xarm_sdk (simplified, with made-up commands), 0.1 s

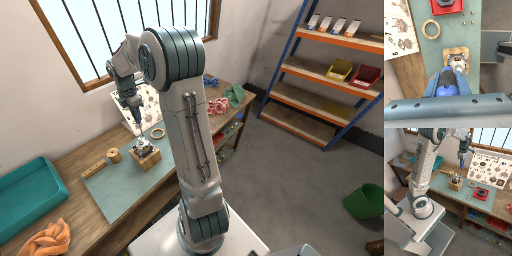R 551 -39 300, 0 0 -100, -99 -11 0, 31. Base. Camera -14 99 781, 53 -43 -73, -63 -77 0
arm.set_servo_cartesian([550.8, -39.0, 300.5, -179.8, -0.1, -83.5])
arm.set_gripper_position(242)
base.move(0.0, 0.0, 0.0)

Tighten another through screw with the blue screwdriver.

arm.set_servo_cartesian([551.5, -38.2, 301.4, -179.8, -0.1, -57.0])
arm.set_gripper_position(165)
base.move(0.1, 0.0, 0.0)
